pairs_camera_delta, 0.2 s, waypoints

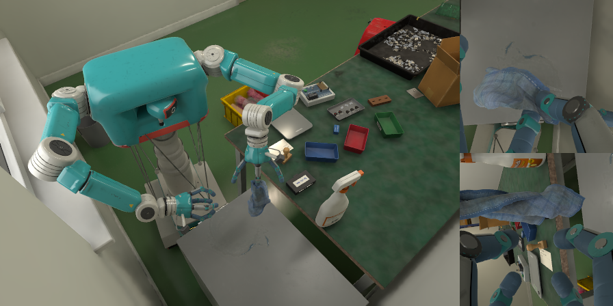R -61 169 985, 92 0 38, -38 -7 92, 44, tips 0 -29 123, 28 0 123, 0 29 123, -28 0 123. L 88 86 931, 4 90 44, -4 44 -90, 0, tips 0 9 125, 75 0 122, 0 -3 127, -75 0 122. Camera 1756, -5 -62 -79

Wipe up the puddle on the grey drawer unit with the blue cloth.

R: position x=+0 y=+0 z=+0 grip=+1 index index_x=+0 index_y=+0 index_z=+0 middle middle_x=+0 middle_y=+0 middle_z=+0 ring ring_x=+0 ring_y=+0 ring_z=+0 | L: position x=-6 y=-4 z=+3 rotation rx=-0.2 ry=-5.1 rz=-3.6 thumb thumb_x=+0 thumb_y=-32 thumb_z=-26 index index_x=+1 index_y=+0 index_z=+0 middle middle_x=+0 middle_y=+46 middle_z=-45 ring ring_x=+0 ring_y=+0 ring_z=+0
